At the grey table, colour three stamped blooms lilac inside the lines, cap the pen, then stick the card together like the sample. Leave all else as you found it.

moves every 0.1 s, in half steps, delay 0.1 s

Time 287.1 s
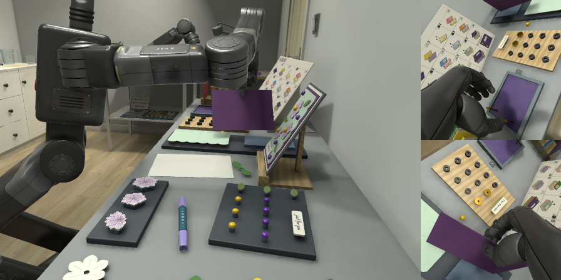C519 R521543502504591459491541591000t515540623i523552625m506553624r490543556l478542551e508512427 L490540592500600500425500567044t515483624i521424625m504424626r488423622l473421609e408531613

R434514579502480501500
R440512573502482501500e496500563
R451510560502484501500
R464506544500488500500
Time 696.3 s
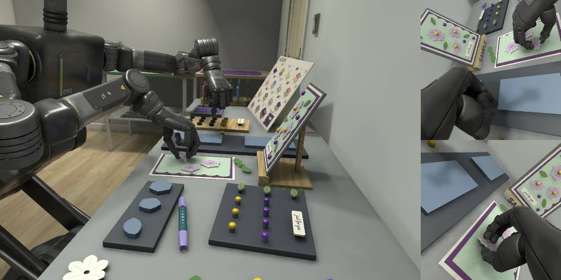C519 R483575443513599497598488515014t516533623i523562624m506561624r490540560l479540554e416539371 L504557486500600500459501591000t521456580i517452624m507456574r490460566l478461560e473529581

hold
hold
hold
R497498501498500504500t500493500i500505500m500507501r500500501
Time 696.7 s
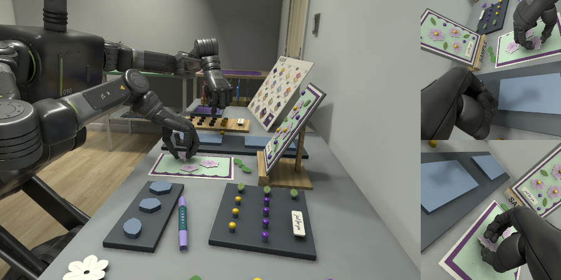C519 R482575443512599497598488515015t516533623i523563624m506563624r490540560l478540555e416539370 L504557486500600500459501591000t521456580i517452624m507456574r490460566l478461560e473529581

R497500501497500505500t499488501i500508501m500511501r500500502l501499502
R496500500499500506500t499485501m500510501r500501503l501499503
R494500499t499486502i500505501m500504501r500501503l501499503
R492500498499500502500t500488501r500500502l500500502
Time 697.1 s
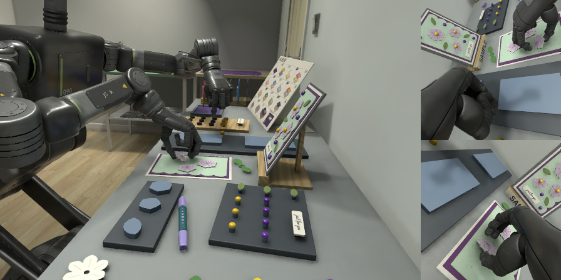C519 R482575443509600496599492515035t515522623i523571625m507573625r490540563l479539557e417538371 L504557486500600500459501591000t521456580i517452624m507456574r490460566l478461560e473529581

R491500500499500502500t500490501r500500502l500500502
R491502500r500500502
R491502500t500495501
Rt500497501
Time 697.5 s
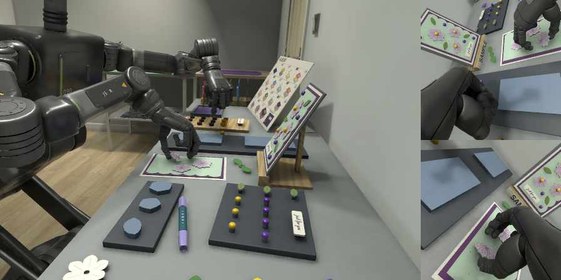C519 R481575443508600496599493515041t515516624i523572625m507572625r490540566l479539559e416538371 L504557486500600500459501591000t521456580i517452624m507456574r490460566l478461560e473529581

R494502499t500498501
R496502500500500500500t501500501
Rt501500501
Rt501500501
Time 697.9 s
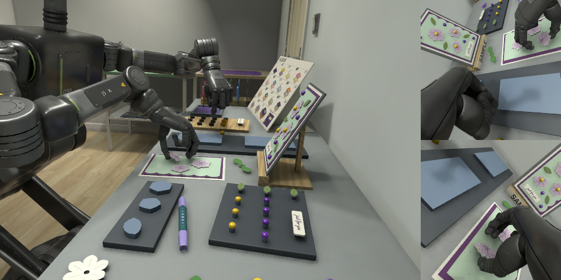C519 R480575443507600496599493515040t514517625i523572625m507572625r490540566l479539559e416538371 L504557486500600500459501591000t521456580i517452624m507456574r490460566l478461560e473530581

Rt501501501
Rt501501500
R498502499t501502500
R498500499
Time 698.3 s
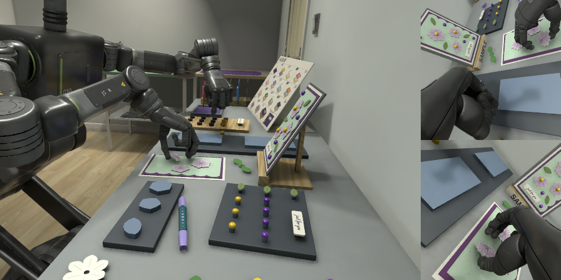C519 R480575443507600496599494515039t515518625i523572625m507572625r490540566l479539559e416538371 L504557486500600500459501591000t521456580i517452624m507456574r490460566l478461560e473530581

R498498499t501503500
Rt501503499
R496498500t501503499
R489498499
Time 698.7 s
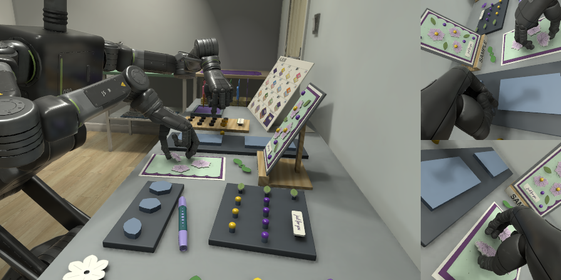C519 R480575443507600496599493515036t515521624i523572625m507572625r490540566l479539559e416538370 L504557486500600500459500591000t521456580i517452624m507456574r490460566l478461560e473530581

R488496498e494492495
hold
hold
hold
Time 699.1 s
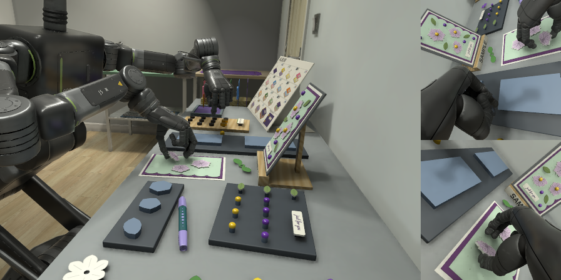C519 R478575442508600496599493515036t516521624i523572625m507572625r490540566l479539559e415537370 L504557486500600500459501591000t521456580i517452624m507456574r490460566l478461560e473529581

hold
Rt499499500
hold
R498498499502500496500
R498496499510500485500
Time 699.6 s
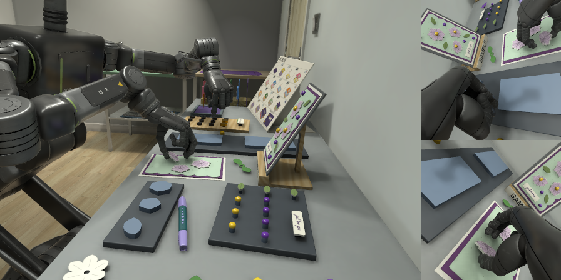C519 R479575442508600496599493515036t515521624i523572625m507572625r490540566l479539559e415537370 L504557486500600500459500591000t521456580i517452624m507456574r490460566l478461560e473529581

R496496498515498476500i501495500m500495500
R492494498510498476500i501490500m500489500
R492494498506500480500t500503500i500499500m500499500
R493496501504500484500t501508499i499500499m500500499r500500498l500500498
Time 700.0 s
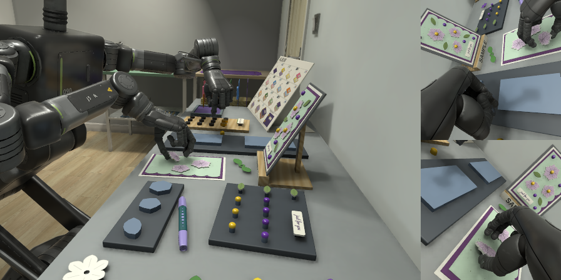C519 R478574442523597503596476514029t515521624i524565626m507565626r490540566l479539559e408541366 L504557486500600500459501591000t521456580i517452624m507456574r490460566l478461560e473529581

R494498499502500488500t501512498i499501499m500501498r500500497
R494500499l501500497
R494500499500500496500t500508498i500495499m500496499r500500497
R493500501500500496500t500504500r500500497l501501498
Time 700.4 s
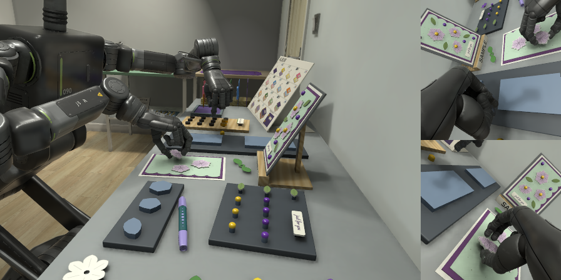C519 R478574442529596504595471514020t516532623i523566625m507566624r490540563l479539557e405543365 L504557486500600500459500591000t521456580i517452624m507456574r490460566l478461560e473529581

R491500500500500496500t500499501i500499500m500499501l500500498
R494500499500500496500t500497502r500500497l500500498
R494500499t500498501i500500501m500499501r500501498l500500498
R496500500501500498500t500501500i500498500m500498500
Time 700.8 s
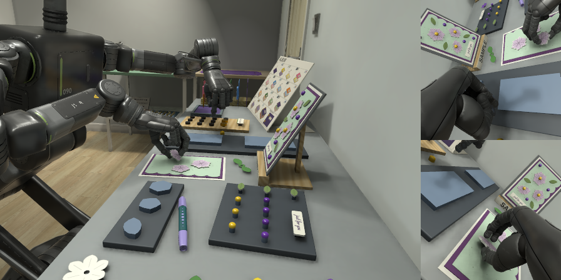C519 R477574442532595504594468514018t516531624i523564625m507565625r490540560l479540554e403544365 L504557486500600500459500591000t521456580i517452624m507456574r490460566l478461560e473529581

R497498501t500503499r499501499l500501499
Rt500504499i500498500m500498499r499501498l500501499
Rt500505499i500498500m500498499l500501498
Rt500504499r500501498
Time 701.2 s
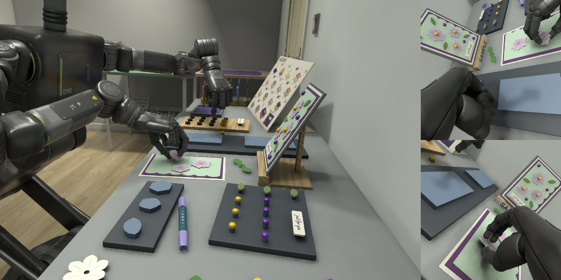C519 R477574442532595505594467514013t516534623i523562625m507562624r490542558l478541553e403544365 L504557486500600500459500591000t521456580i517452624m507456574r490460566l478461560e473529581

Rt500499500i500500499m499500500r500501498l500501498
Ri500499500m500499501r500501500l500501500
R501498503r500500501l500500501
Rr500500502l501499502
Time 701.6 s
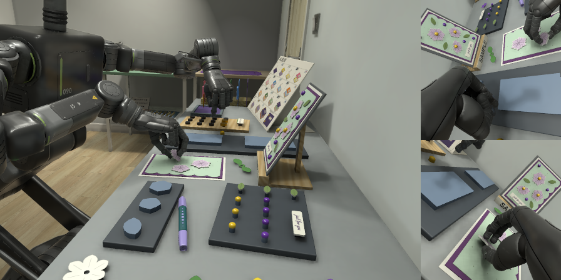C519 R477574442532595505594467514011t516535623i523560625m506561625r490542557l478542552e403544365 L504557486500600500459500591000t521456580i517452624m507456574r490460566l478461560e473529581

R497500501
Rt500501500r500500501
Rl500500501
hold
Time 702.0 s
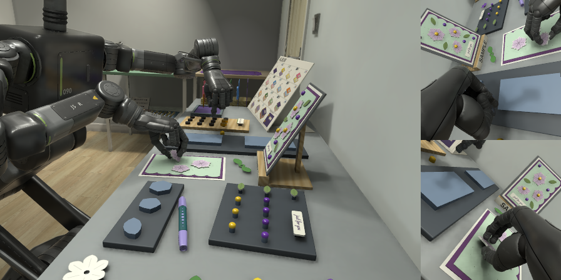C519 R477574442532595505594467514010t516535623i523560625m506561625r490542559l479541553e403544365 L504557486500600500459500591000t521456580i517452624m507456574r490460566l478461560e473529581

hold
R500498500500500504500i500499500r500499501
R501500498498500508500
R503500499497500514500m500499500
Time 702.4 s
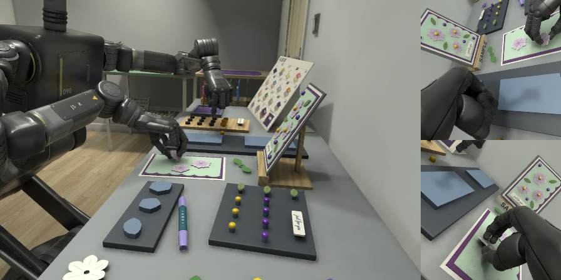C519 R477574442530595505594469514010t516535623i523560625m506561625r490542559l478541554e404543365 L504557486500600500459500591000t521456580i517452624m507456574r490460566l478461560e473529581

R503502499497500519500
R504498500496500521500
R502500501496500521500t500501500
R502500501
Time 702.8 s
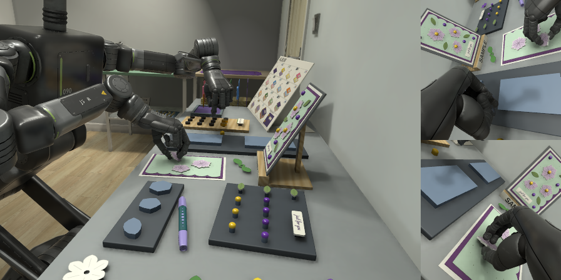C519 R477575442518598502597482515010t516535623i523559625m507560625r490541560l478541554e409540367 L504557486500600500459501591000t521456580i517452624m507456574r490460566l478461560e473529581

Rt500502500i500499500r500501499
Rt500503500m500499500l501500499
Rt500504500i500498500m500499500r500501498
Rm500498499
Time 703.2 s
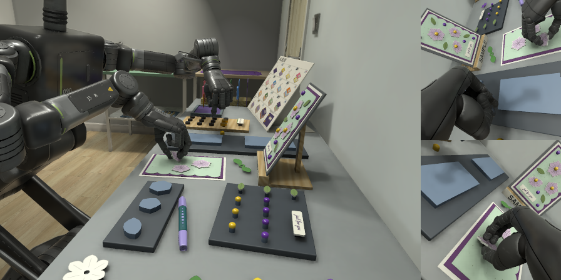C519 R477575442515599502598485515008t516536623i523559625m506560624r490542559l479541553e410540367 L504557486500600500459500591000t521456580i517452624m507456574r490460566l478461560e473529581

R497500501499500506500t500501500i500500499m500499500r500500499
R497500501498500512500t499495500i500506500m500505500r500499503l500500502
R497500501496500516500t499488501i501511501m500510501r500499504l500499504
R496500500496500516500t499487500i500513501m500512501
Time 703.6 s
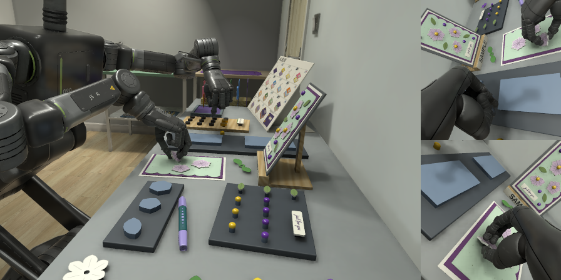C519 R477575442509600501598491515012t515534624i523561624m506561624r490542559l479541554e412538368 L504557486500600500459500591000t521456580i517452624m507456574r490460566l478461560e473529581

R496498500498500512500t500489501m500511502
R494498499499500511500t500494500i500504500m500508501r500500502l500500502
R494496499499500506500t500498500m500502500
R493498501499500506500m500499500r500500502l500500502
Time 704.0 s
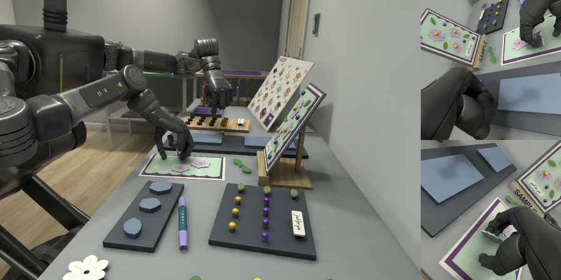C519 R476575442500600499599500515036t515522624i524572625m507574626r490541563l478540558e414537369 L504557486500600500459500591000t521456580i517452624m507456574r490460566l478461560e473529581

R493498501r500500502
R494498499
R494498499499500502500
Rr500499501l501499501
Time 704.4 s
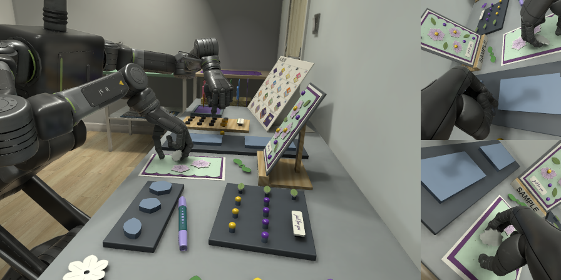C519 R475575442497600499599503515035t515522624i524572625m506572626r490541565l478540559e414537369 L504557486500600500459501591000t521456580i517452624m507456574r490460566l478461560e473529581

hold
R498498499
hold
hold
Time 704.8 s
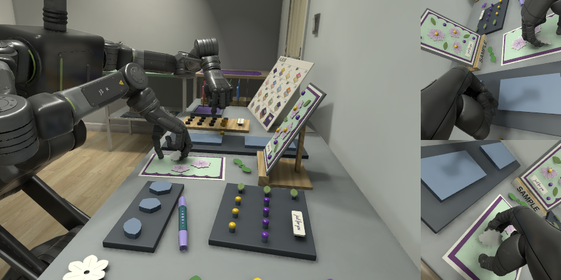C519 R475575442497600498599503515035t515522624i524572625m506572626r490540566l479539560e415537369 L504557486500600500459501591000t521456580i517452624m507456574r490460566l478461560e473529581

R497496501
R497492501t500502500i500497500m500497500
R499490502t500508500i500491500m500491500
R500490500t500511500i500488500m500488500
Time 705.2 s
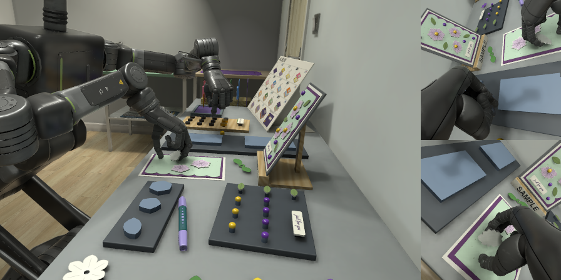C519 R474574442497600498599503515033t515522624i524570625m506571626r490540566l479539560e415536369 L504557486500600500459500591000t521456580i517452624m507456574r490460566l478461560e473529581

R498490499t500511500i500494500m500494500
R498488499t500503500i500495500m500495500
R497490501t500503500
R497490501t500501499i500497499m500497499
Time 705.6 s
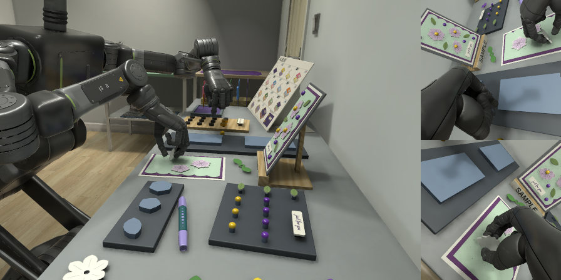C519 R474573442497600498599503515014t515532624i524561626m507561626r490540566l479539560e415536369 L504557486500600500459501591000t521456580i517452624m507456574r490460566l478461560e473529581

R497492501t501507498i499495499m500495498r500500498l500501498
R498492499t501500500i500499500m500499500r500500501l500501500
R498494499t500503500i499498500m500498500r500500499l500500499e501490498
R498494499t500505499i499497499m499498499r500501498l500500498
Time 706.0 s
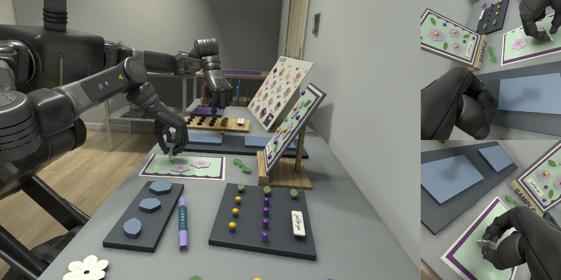C519 R474572442497600498599503515007t516536623i524557625m507558625r490540565l479540559e415534369 L504557486500600500459501591000t521456580i517452624m507456574r490460566l478461560e473529581

Rt499499501i500502500m500501500r500500501l500500501
Rl500500501
Rr500500502
hold
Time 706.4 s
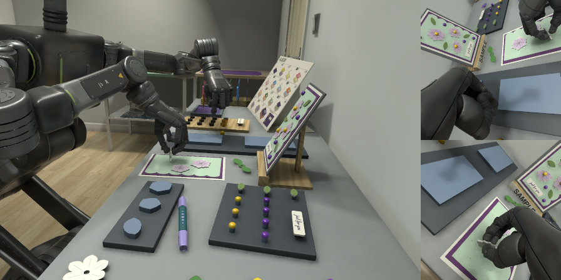C519 R474571442497600498599503515008t515535624i523559625m506558625r490540566l479539559e415534369 L504557486500600500459501591000t521456580i517452624m507456574r490460566l478461560e473529581

Rm500501500
hold
hold
hold
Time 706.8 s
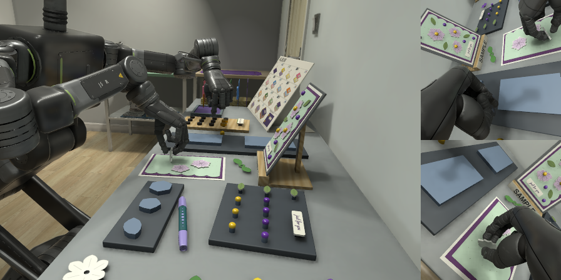C519 R474571442497600498599503515010t515534625i523559625m506559625r490541566l479539559e415534369 L504557486500600500459501591000t521456580i517452624m507456574r490460566l478461560e473529581

Rt500506500i500496500m500496500
hold
Ri500495500m500495500
Rt500505500i500495500m500495500
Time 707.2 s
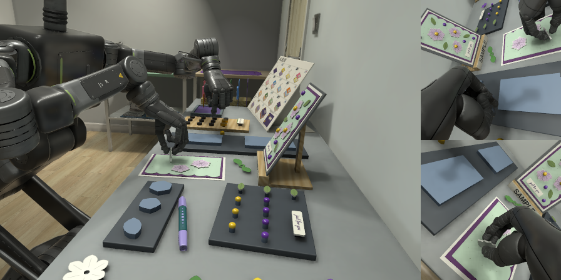C519 R474571442497600498599503515002t515539625i524556625m506556625r490541566l479539559e415534369 L504557486500600500459501591000t521456580i517452624m507456574r490460566l478461560e473529581

Rt500501500i500495500m500495500
R497498501t501504499i500499500m500499500
Rt501506498m500500499r500500498l500500499
Rr500500497l500500498
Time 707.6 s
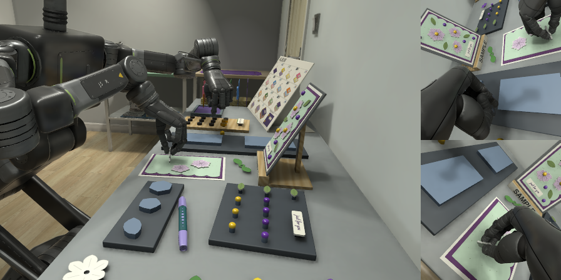C519 R474571442497600498599503515000t515539625i524554626m507554626r490541566l479539559e415534369 L504557486500600500459501591000t521456580i517452624m507456574r490460566l478461560e473529581

Ri499499499l500500497
Rt500504499m499498499r500500497
hold
hold
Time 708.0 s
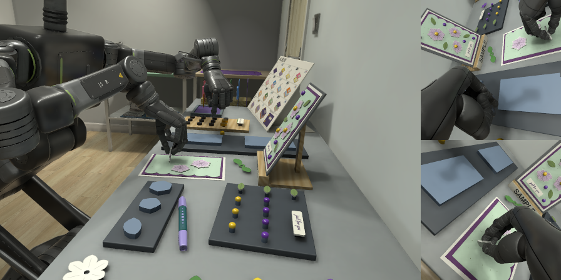C519 R474571442497600498599503515000t515541625i523555626m506555625r490541562l478539557e415534369 L504557486500600500459500591000t521456580i517452624m507456574r490460566l478461560e473529581

R498496499
R500494500
R502490501
R505490503
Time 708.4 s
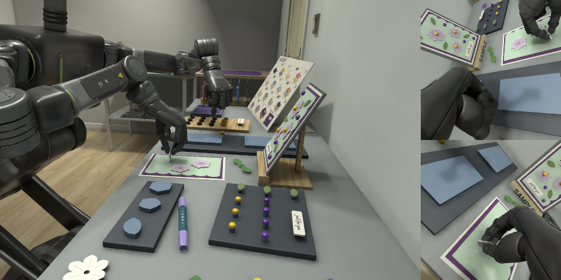C519 R475570442497600498599503515000t515541625i523555626m506555625r490541562l478539556e416533369 L504557486500600500459500591000t521456580i517452624m507456574r490460566l478461560e473529581

R512492504
R516494504
R517496502
R512496502
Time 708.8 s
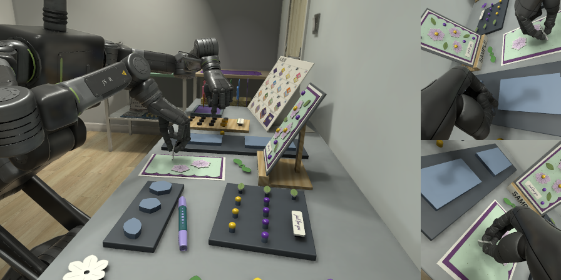C519 R477569442497600498599503515000t515541625i523555626m506555625r490541562l478539556e418533370 L504557486500600500459500591000t521456580i517452624m507456574r490460566l478461560e473529581

hold
hold
R500498500
hold
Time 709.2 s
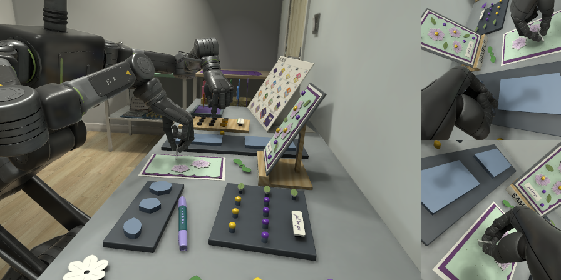C519 R479569443497600498599503515000t515541625i523555626m506555625r490541562l478539556e418533371 L504557486500600500459501591000t521456580i517452624m507456574r490460566l478461560e473529581

hold
R503500508499500488500t500507497i499496498m500496498l501501499
R506500514499500475500t501511496i499494498m500494497r500501498l501501498
R499500511501500467500r500500497
